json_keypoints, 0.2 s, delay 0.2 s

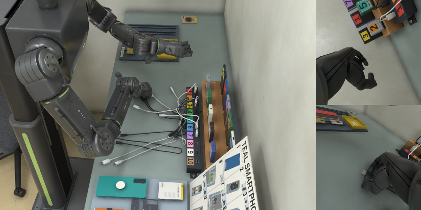R 297 164 -2, -23 29 -93, 78 62 0, 4, tips 15 27 90, 15 51 91, 5 37 58, -9 35 51, -18 33 47. L 482 279 170, 57 77 -30, -81 58 -6, 13, tips 14 -22 90, 14 -57 91, 5 -36 62, -8 -34 56, -18 -33 50. Base. Camera 492 -991 1109, -7 70 -71, 99 11 0
{"right": {"points": [325.7, 129.2, 108.8, 288.0, 156.9, -2.4, 306.9, 172.0, -2.4], "thumb": [14.7, 27.2, 90.1], "index": [15.0, 51.3, 91.3], "middle": [5.3, 36.6, 58.3], "ring": [-8.6, 34.6, 51.4], "little": [-18.3, 33.2, 46.7]}, "left": {"points": [414.0, 187.2, 205.9, 468.7, 288.6, 168.6, 495.2, 269.7, 170.5], "thumb": [14.2, -21.6, 90.2], "index": [14.3, -57.3, 91.5], "middle": [5.5, -36.4, 62.5], "ring": [-8.5, -33.8, 55.6], "little": [-18.0, -33.2, 50.2]}, "base": [0.0, 0.0, 0.000]}

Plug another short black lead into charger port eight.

{"right": {"points": [321.6, 141.2, 109.4, 285.1, 169.9, -1.8, 301.5, 183.0, -1.8], "thumb": [14.1, 29.1, 89.9], "index": [16.0, 48.3, 90.3], "middle": [5.3, 36.6, 57.5], "ring": [-8.6, 35.0, 50.9], "little": [-18.1, 33.1, 46.7]}, "left": {"points": [413.8, 187.4, 205.8, 468.7, 288.7, 168.6, 495.3, 269.8, 170.5], "thumb": [13.7, -21.1, 90.5], "index": [14.5, -57.6, 91.5], "middle": [5.5, -37.0, 62.4], "ring": [-8.5, -33.9, 55.9], "little": [-17.2, -33.3, 50.2]}, "base": [-0.1, -0.2, 0.000]}
